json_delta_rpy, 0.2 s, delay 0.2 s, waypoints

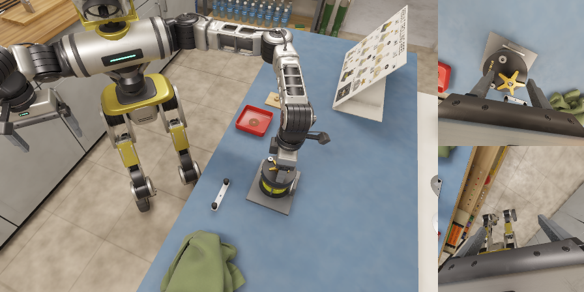R 344 -211 310, 0 0 -100, 0 -100 0, 110. L 533 334 138, 0 0 -100, 83 -56 0, 70. Base. Camera 862 25 793, -57 21 -79, 36 93 -2

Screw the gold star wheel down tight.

{"right": {"position": {"x": 0.2, "y": -0.1, "z": -0.6}}, "left": {"position": {"x": -4.2, "y": 0.4, "z": -0.3}, "rotation": {"roll": -0.4, "pitch": -0.3, "yaw": 51.4}}, "base": {"forward": 0.1, "left": 0.0, "turn_left": 0.0}}
